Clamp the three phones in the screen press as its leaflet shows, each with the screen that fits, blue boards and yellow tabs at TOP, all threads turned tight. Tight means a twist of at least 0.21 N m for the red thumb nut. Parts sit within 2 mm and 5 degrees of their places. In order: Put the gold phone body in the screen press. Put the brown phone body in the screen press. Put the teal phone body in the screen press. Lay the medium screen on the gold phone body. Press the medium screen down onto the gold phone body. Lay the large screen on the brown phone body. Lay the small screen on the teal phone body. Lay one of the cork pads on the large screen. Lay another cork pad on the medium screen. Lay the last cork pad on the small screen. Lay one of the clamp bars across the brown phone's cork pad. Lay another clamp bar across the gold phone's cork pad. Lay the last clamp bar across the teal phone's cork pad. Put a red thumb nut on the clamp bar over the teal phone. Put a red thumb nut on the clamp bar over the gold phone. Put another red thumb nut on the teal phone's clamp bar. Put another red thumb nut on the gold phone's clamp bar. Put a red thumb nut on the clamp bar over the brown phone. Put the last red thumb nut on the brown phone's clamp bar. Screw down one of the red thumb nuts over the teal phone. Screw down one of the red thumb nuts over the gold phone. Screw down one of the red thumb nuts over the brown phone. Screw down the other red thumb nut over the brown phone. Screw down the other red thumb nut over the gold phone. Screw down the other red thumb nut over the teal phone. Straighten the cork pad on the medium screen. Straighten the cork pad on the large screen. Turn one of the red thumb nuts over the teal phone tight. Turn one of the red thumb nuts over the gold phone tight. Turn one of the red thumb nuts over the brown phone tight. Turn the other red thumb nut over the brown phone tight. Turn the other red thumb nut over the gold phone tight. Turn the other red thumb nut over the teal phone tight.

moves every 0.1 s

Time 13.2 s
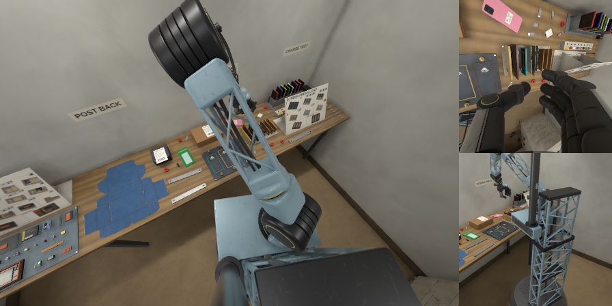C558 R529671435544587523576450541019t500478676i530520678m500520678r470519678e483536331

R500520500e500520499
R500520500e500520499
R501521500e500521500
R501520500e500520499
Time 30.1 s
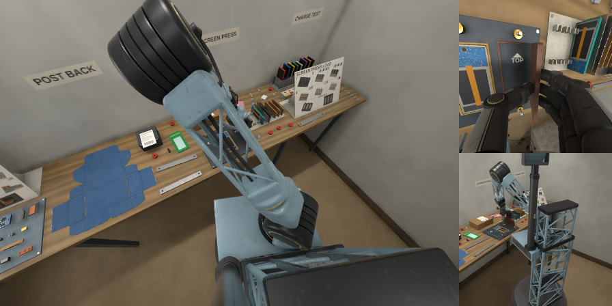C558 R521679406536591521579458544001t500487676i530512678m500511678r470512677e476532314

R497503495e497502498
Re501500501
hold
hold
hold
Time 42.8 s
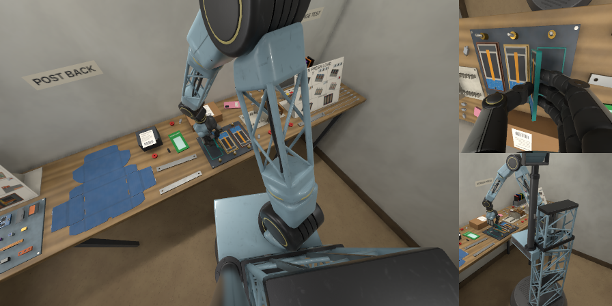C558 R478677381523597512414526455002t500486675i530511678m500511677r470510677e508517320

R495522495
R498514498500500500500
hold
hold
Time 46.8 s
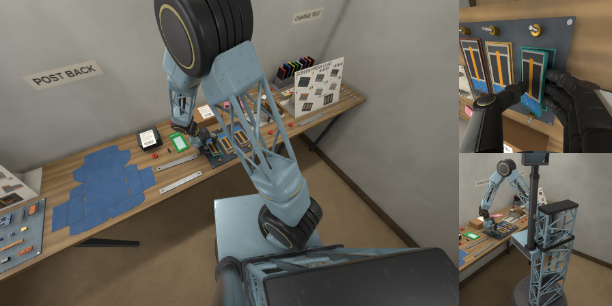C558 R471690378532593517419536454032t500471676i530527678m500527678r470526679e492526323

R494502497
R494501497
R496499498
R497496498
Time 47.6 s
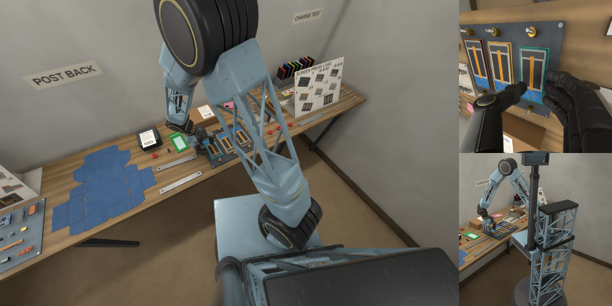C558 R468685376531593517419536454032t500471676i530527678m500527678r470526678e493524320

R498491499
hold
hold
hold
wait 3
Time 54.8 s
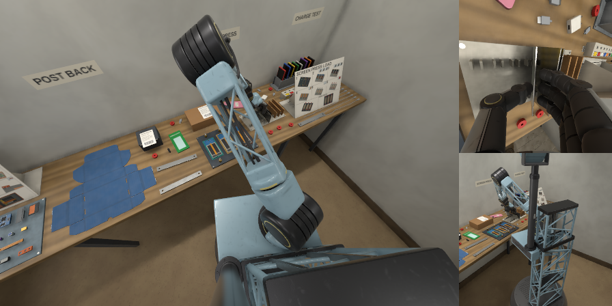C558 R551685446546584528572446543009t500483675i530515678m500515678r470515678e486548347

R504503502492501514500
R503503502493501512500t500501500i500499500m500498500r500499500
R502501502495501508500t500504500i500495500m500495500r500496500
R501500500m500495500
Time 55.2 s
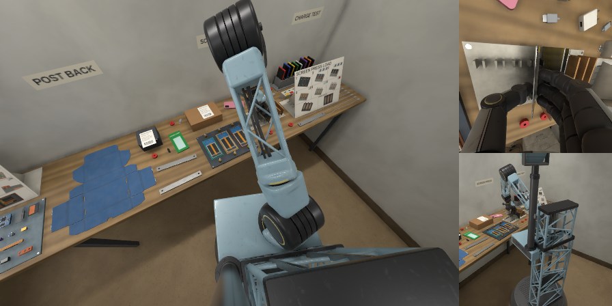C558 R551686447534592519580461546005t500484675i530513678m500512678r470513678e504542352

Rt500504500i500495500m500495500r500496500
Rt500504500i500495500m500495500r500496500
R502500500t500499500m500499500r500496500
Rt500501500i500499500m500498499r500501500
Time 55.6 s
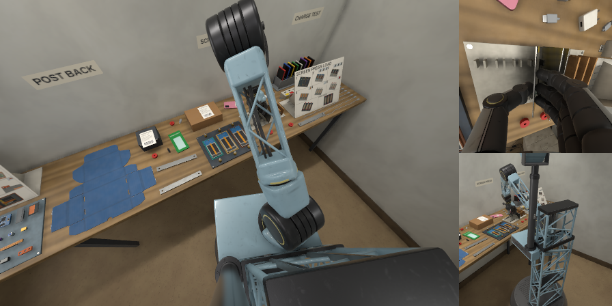C558 R552686447533592519580461546001t500485676i530509679m500510679r470510678e505541352

R500501500t500506497i500498498m500496498r500499499
Rt500512495i500496498m500494498r500496498
Rt500514494i500494497m500493497r500494498
hold
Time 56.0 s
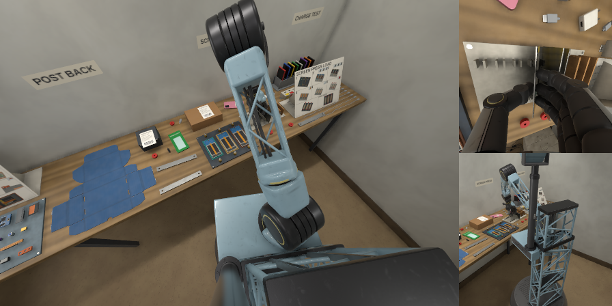C558 R551686447534592519580461546000t500487675i530509678m500509678r470509677e505541352

hold
hold
hold
R500493500
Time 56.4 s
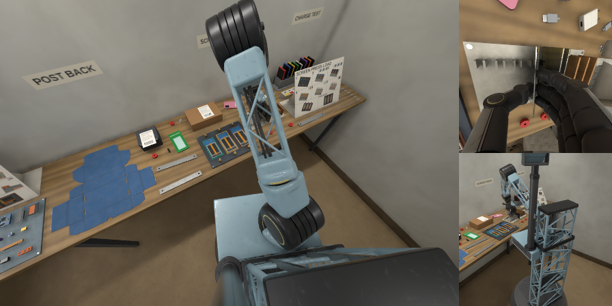C558 R551686447534592519580461546000t500487675i530509678m500509678r470509678e505541352

R500484500
R500476499
R497474496
R484481483
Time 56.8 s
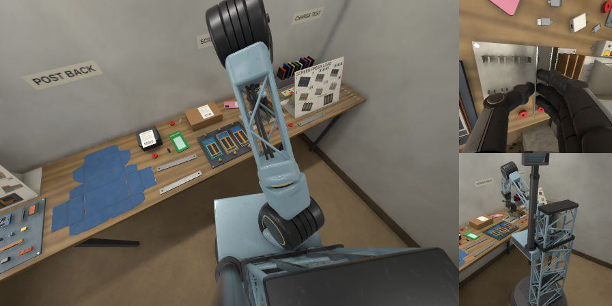C558 R550676445533592520580461546000t500488675i530509678m500509678r470510678e506536348

R471490470501500499500
R463497463
R462500462500501499500
R464502462
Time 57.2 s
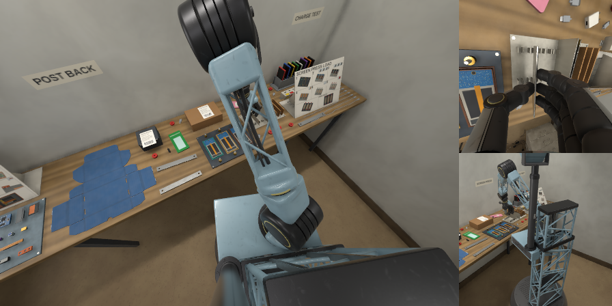C558 R535675429534592521580460545000t500488675i530509678m500509678r470510678e496531335

R464501462500501499500
R463501461t500511495r500494497
R462502461500501499500
R463503463
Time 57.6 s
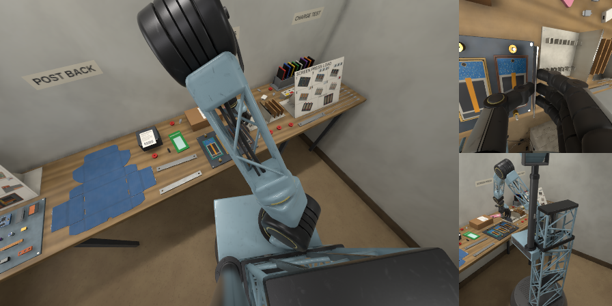C558 R518675413536591521579458544000t500488675i530509678m500509678r470509677e486528320

R465504465
R467506466499500499500
R469507467
R472507471
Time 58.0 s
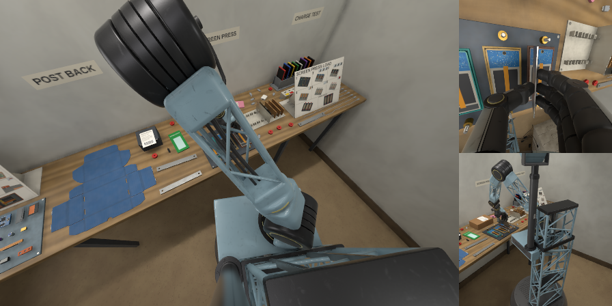C558 R504678398537591521579458544000t500488675i530509678m500509678r470509677e478528308

R477506477
R487504487
hold
hold
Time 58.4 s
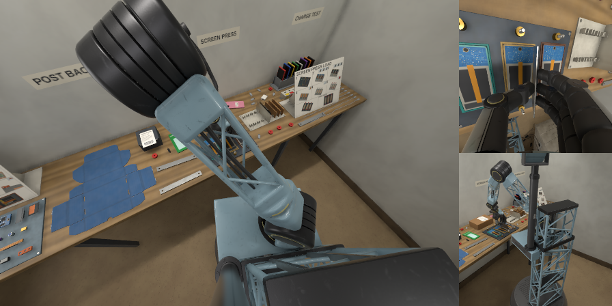C558 R499679393537591521579458544000t500488675i530509678m500509678r470509677e474528303

R500500500
hold
hold
hold
R501505500500501500500
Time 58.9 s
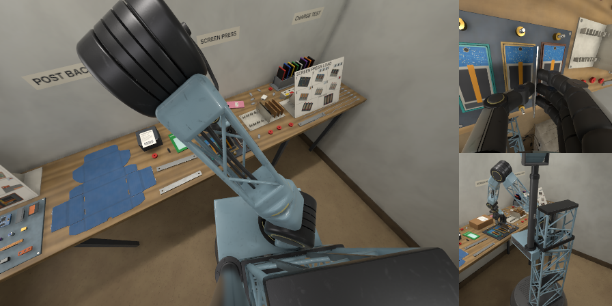C558 R499679393537591520579458545000t500488675i530509678m500509678r470509677e475528303

R502509499500502501500
R501509500
R501506500t500508497i500495499m500494498r500495498
Rt500503499i500498499m500498499r500498499
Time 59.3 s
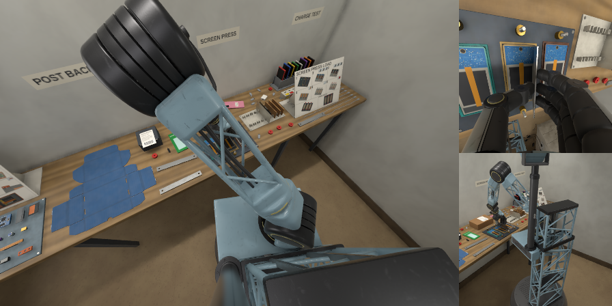C558 R499682393536591520580459543000t500488675i530509678m500509678r470509677e473530305

Rt500499500i500501500m500501500r500501500
R501503500
Rt500499500i500501500m500501500r500501500
Rt500499500i500501500m500501500r500501500
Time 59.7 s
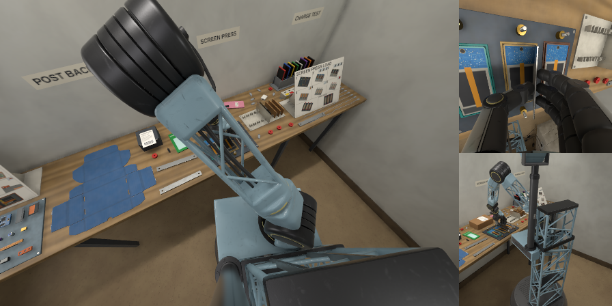C558 R500683393536591520580459543001t500486675i530511678m500511678r470511678e473530305

Rr500501500
R498501499t500496500i500504500m500504500r500504500
R496503498t500499500i500501500m500501500r500501500
R495504497t500496500i500505500m500504500r500504500
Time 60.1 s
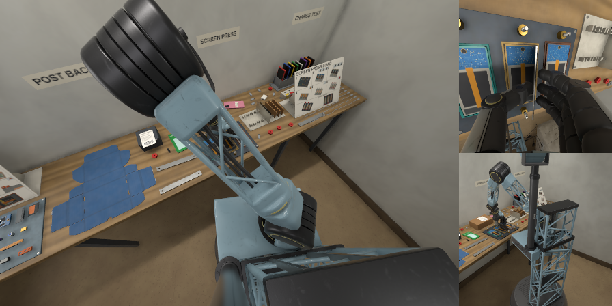C558 R499684392536591520580459543006t500484675i530513678m500513678r470513678e473531305

R495504497t500498500i500502500r500502500
R496504498500499499500t500495500i500505500m500506500r500505500
R497504498t500498500i500502500m500502500r500502500
R498504499501500500500t500495500i500505500m500505499r500505500
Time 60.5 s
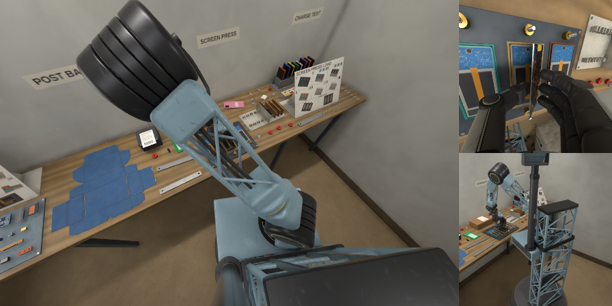C558 R497686391537591520579458544014t500480676i530517678m500517678r470517678e470532304

R498504499t500497500i500502500m500502499r500502500
R494506496t500494500i500505500m500505500r500505500
R490508495t500492500i500507500m500507500r500507500
R494506497i500507500
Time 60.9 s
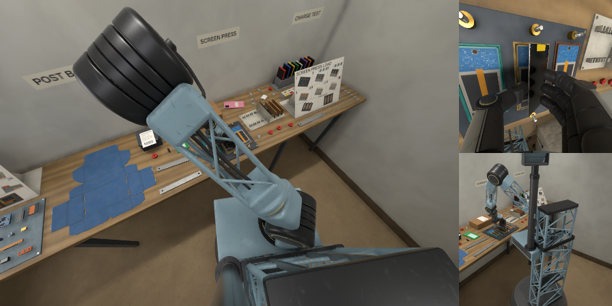C558 R494688390537591521580458543024t500475676i530522678m500522678r470522678e468534304

R501502500
R504500501
hold
R498501499
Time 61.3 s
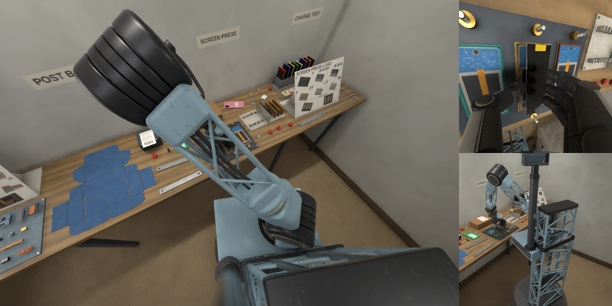C558 R495689390537591521580458543033t500469676i530527678m500526678r470526678e468534304

R495502497t500501500
R494503496
R494503497
R495500498
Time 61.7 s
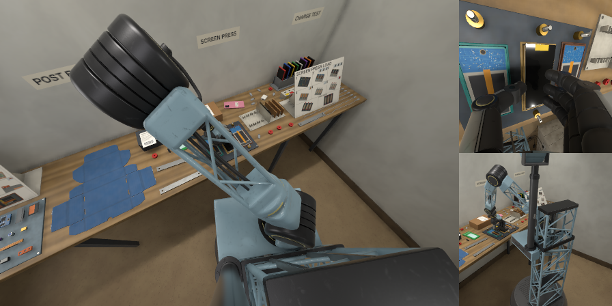C558 R492690389537591521580458543032t500470676i530527678m500526678r470526678e466535303

R497497498t500501500
R499492499
R499488500e508491497
R499486499
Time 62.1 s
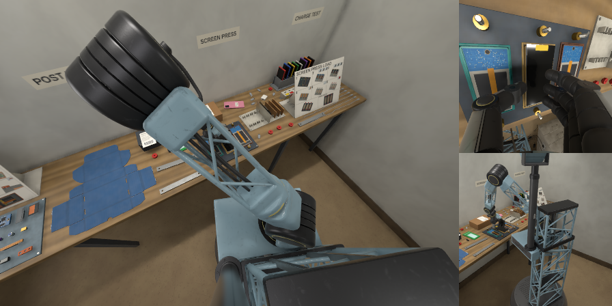C558 R491687388537591521580458543032t500471676i530527678m500526678r470526678e468533301

R500487499
R500492499
hold
hold
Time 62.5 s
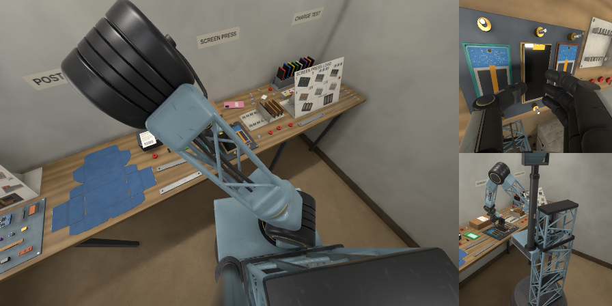C558 R491684388537591521580458543032t500471676i530527678m500526678r470526678e470531300

hold
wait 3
R497501514
R495502528
R494503534
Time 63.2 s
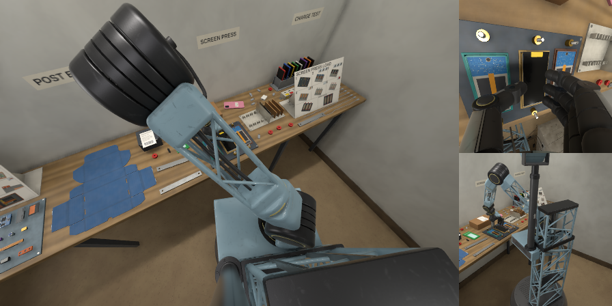C558 R490684394537591521580458543032t500471676i530527678m500526678r470526678e469533304

R494503534
R494503534500499500500
R495504533
R496507524
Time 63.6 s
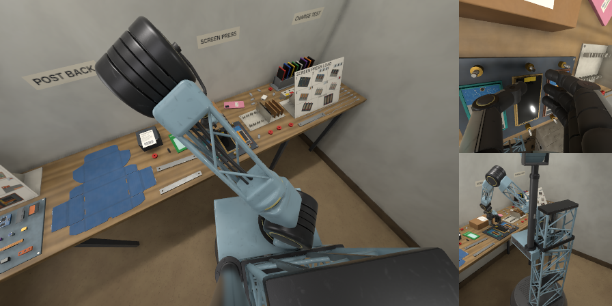C558 R487686409537591520579458544032t500471676i530527678m500526678r470526678e467539314

R497510514500500500500
R499511506
R500511501
R502506498
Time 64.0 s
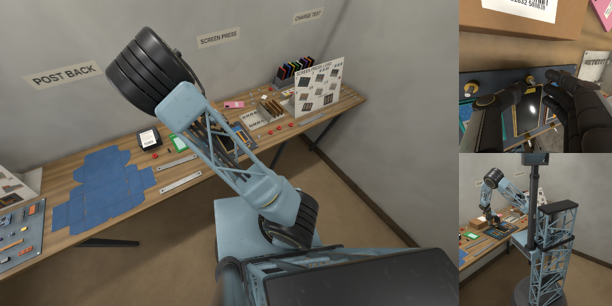C558 R486690412537591520579458544032t500471676i530527678m500526678r470526678e465543318

R502502497
R502500497
R502500497
R503500496
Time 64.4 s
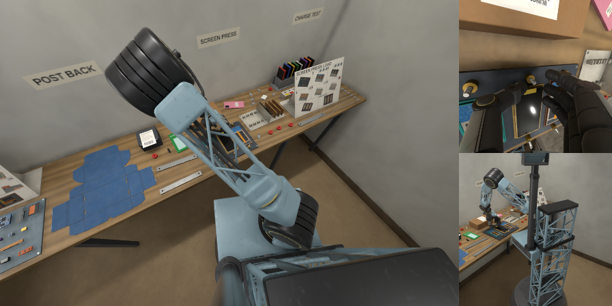C558 R487691412537591521579458544031t500471676i530527678m500526678r470526678e465543318

R503500495
hold
R503499495
R501493495
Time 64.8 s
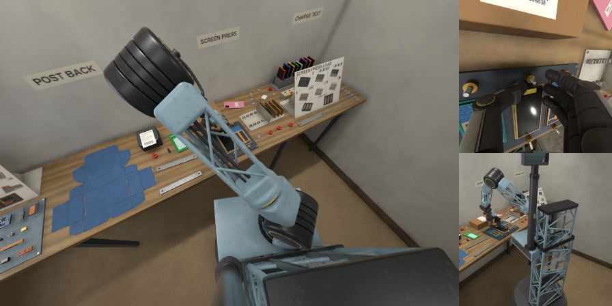C558 R487691411537591521580458543032t500471676i530527678m500526678r470526678e465543317

R500486494
R499483489
R501485484
R503489479
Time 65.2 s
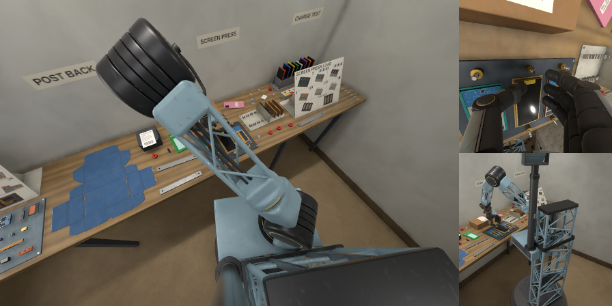C558 R487685407537591520579458544032t500471676i530527678m500526678r470526678e468538312

R504492479
R503497486
hold
hold
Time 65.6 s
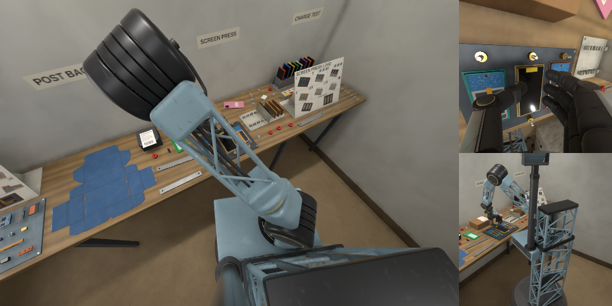C558 R488683401537591521579458544032t500471676i530527678m500526678r470526678e469535308

hold
hold
hold
hold
R499503512
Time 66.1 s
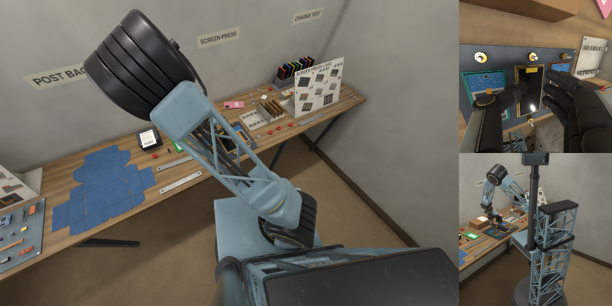C558 R488683402537591520579458544032t500471676i530527678m500526678r470526678e468535308

R498507524
R499512526
R499513520
R499512511
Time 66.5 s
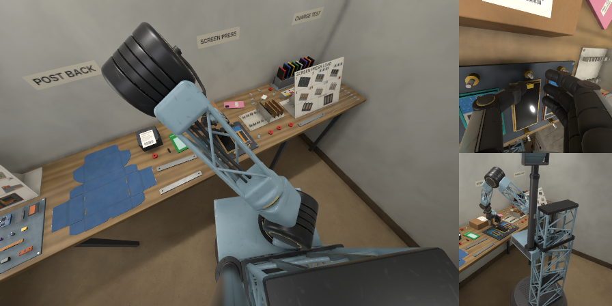C558 R487688411538591520579458544032t500471676i530527678m500526678r470526678e466541316

R500512503
R501508498
R502503497
R502501497
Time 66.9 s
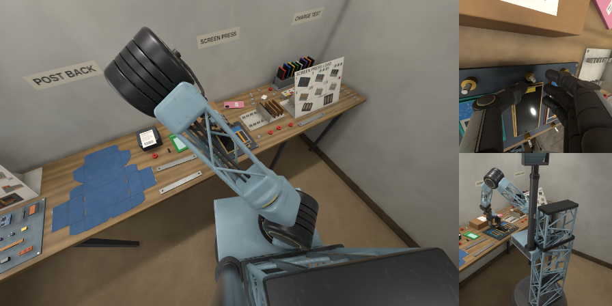C558 R487691411537591520579458544031t500472675i530527678m500526678r470526678e465543317

R502501497
hold
Rt500499501
hold
R502499498t500498501
R500494498
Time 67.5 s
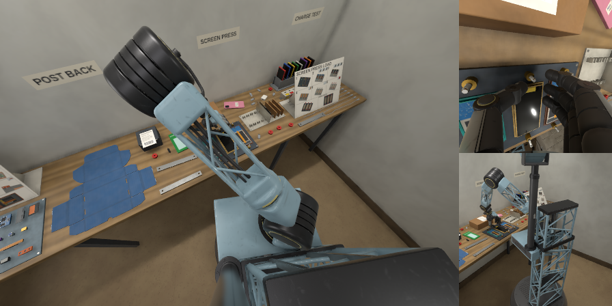C558 R488691411537591521580458543031t500472676i530527678m500526678r470526678e466543317

R499488496
R499483489
R501483482
R505489475
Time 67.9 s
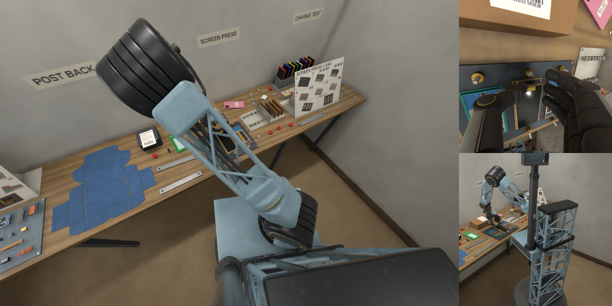C558 R486685409536591522580458543031t500472676i530527678m500526678r470526678e468538312

R509495470
R511501472t500495501
Rt500492503
R515509479t500488504
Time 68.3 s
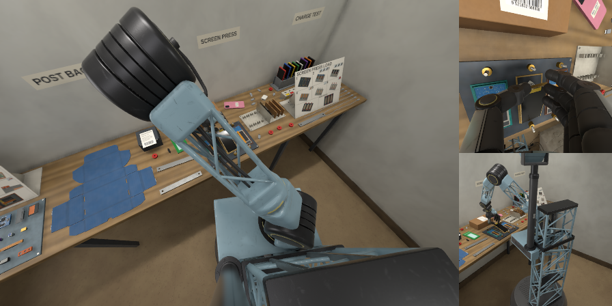C558 R485680406534591525582459540023t500480672i530527678m500526678r470526678e469534306

R515510480t500485505
Rt500483505
Rt500481506
Rt500480506
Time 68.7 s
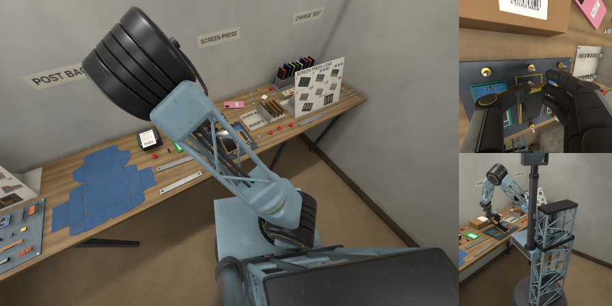C558 R485680406534591525582459540025t500478673i530527678m500526678r470526678e470534306

Rt500480506
Rt500482504
hold
Rt500497501
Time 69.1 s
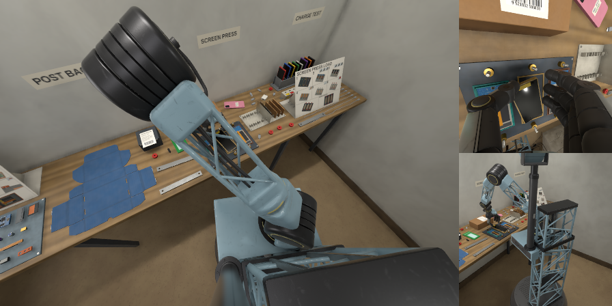C558 R485681405533591525583460538051t500451679i530527678m500526678r470526678e470534306

Rt500510500
Rt500520499
Rt500527498
Rt500532497
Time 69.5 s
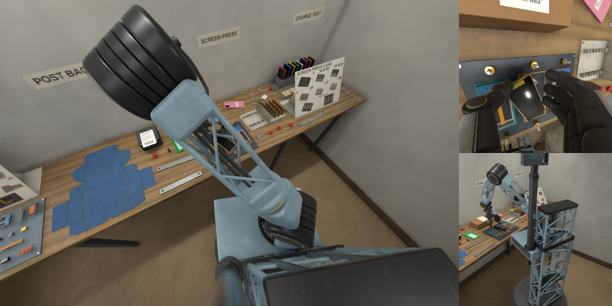C558 R485681404532592523585461536059t500443679i530527678m500526678r470526678e470534307

Rt500537495
Rt500542493
Rt500545491
Rt500547488
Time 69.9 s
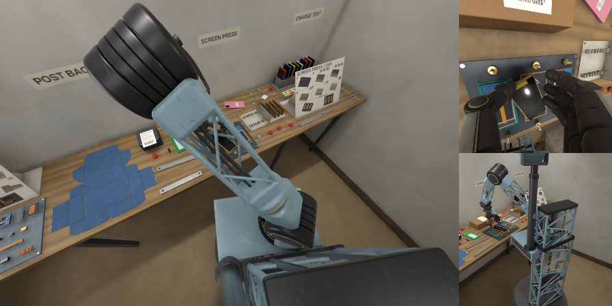C558 R484681403531592523585462537053t500450679i530527678m500526678r470526678e471533307

Rt500549486
Rt500544486
hold
Rt500509497
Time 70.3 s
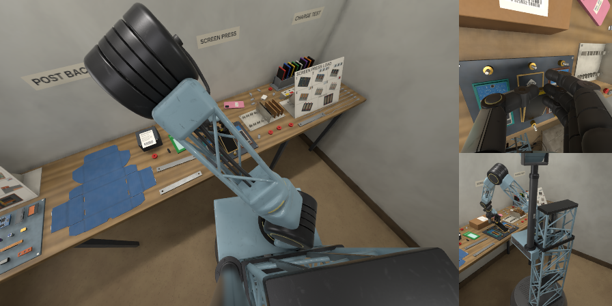C558 R485680404533592523582460540004t500499664i530527678m500526678r470526678e470534307

R515509485t500498502
Rt500492505m500500501r500501501
R513510486497501498500t500486508m500501502
Rt500481510
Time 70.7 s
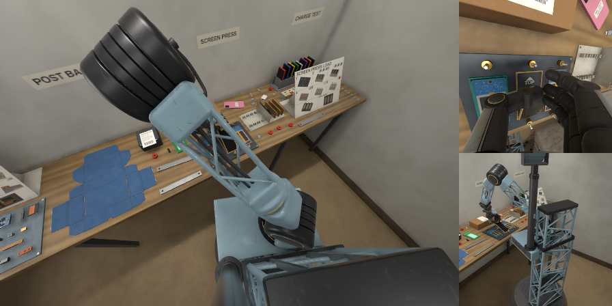C558 R485680404536590524578457545001t500502662i530527678m500526677r470527678e469534306

Rt500475512m500501503
Rt500471513m500502503r500499500
Rt500466514m500504503
Rt500461514
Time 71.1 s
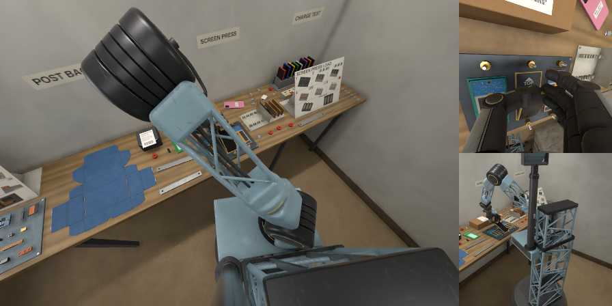C558 R486680404536590524578457545003t500497664i530527678m500523678r470527678e469534306

Rt500457514m500506502
R510509484t500454513m500507501
Rt500454511m500504500
Rt500460507m500499499
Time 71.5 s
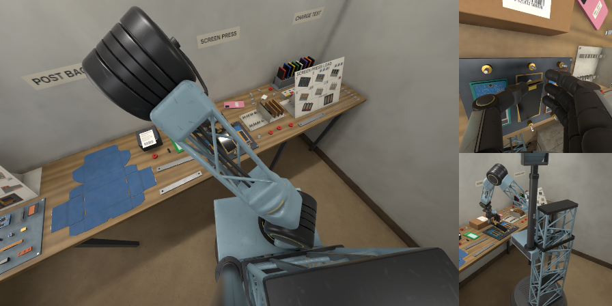C558 R485680405534591524580458543031t500474673i530527678m500529680r470526678e470534306

Rm500498499
Rt500494501m500498499
R514505491t500507501
Rt500519502
